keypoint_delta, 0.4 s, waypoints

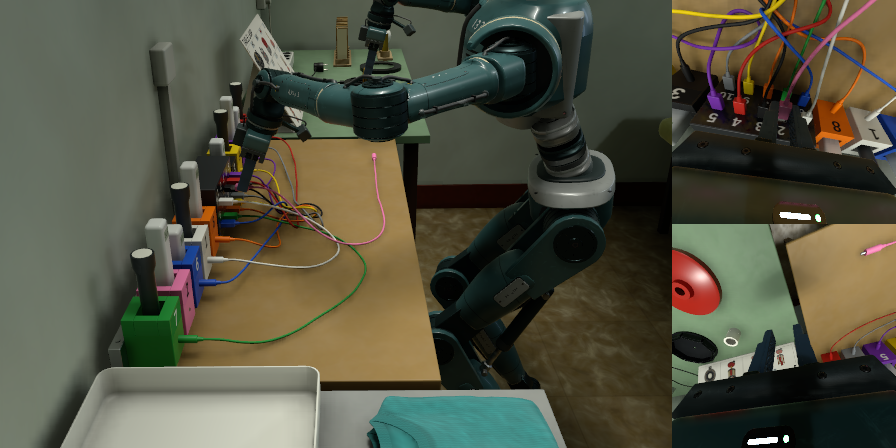R 79 458 1907, -22 98 3, -11 0 -99, 26. L -194 537 1315, -34 94 0, 0 0 -100, 16. Base. Camera 638, -1 43 90, 100 2 0

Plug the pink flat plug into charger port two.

R500500500 L494512499501500516501500485
